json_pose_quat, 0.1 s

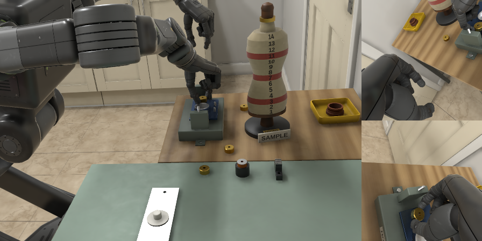R 464 34 59, 0 -1 -100, 69 73 0, 9, tips 15 31 124, 15 66 125, 6 44 74, -10 40 66, -22 39 59. L 449 245 138, 0 0 -100, -86 51 0, 18, tips 15 -24 125, 16 -70 126, 6 -44 74, -10 -41 66, -22 -39 60. Base. Camera 559 -919 518, -15 86 -48, 99 11 -10
{"right": {"position": [0.464, 0.034, 0.059], "rotation": [0.002, 0.369, 0.929, -0.003], "gripper": 0.009, "thumb": [0.015, 0.031, 0.124], "index": [0.015, 0.066, 0.125], "middle": [0.006, 0.044, 0.074], "ring": [-0.010, 0.040, 0.066], "little": [-0.022, 0.039, 0.059]}, "left": {"position": [0.449, 0.245, 0.138], "rotation": [0.001, 0.496, -0.868, -0.001], "gripper": 0.018, "thumb": [0.015, -0.024, 0.125], "index": [0.016, -0.070, 0.126], "middle": [0.006, -0.044, 0.074], "ring": [-0.010, -0.041, 0.066], "little": [-0.022, -0.039, 0.060]}, "base": [0.000, 0.000, 0.000]}

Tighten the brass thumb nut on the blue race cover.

{"right": {"position": [0.465, 0.035, 0.059], "rotation": [0.001, 0.583, 0.813, -0.004], "gripper": 0.000, "thumb": [0.016, 0.043, 0.120], "index": [0.017, 0.047, 0.120], "middle": [0.006, 0.044, 0.071], "ring": [-0.010, 0.040, 0.063], "little": [-0.021, 0.039, 0.057]}, "left": {"position": [0.450, 0.246, 0.138], "index": [0.015, -0.070, 0.126], "little": [-0.021, -0.039, 0.060]}, "base": [0.000, 0.000, 0.001]}
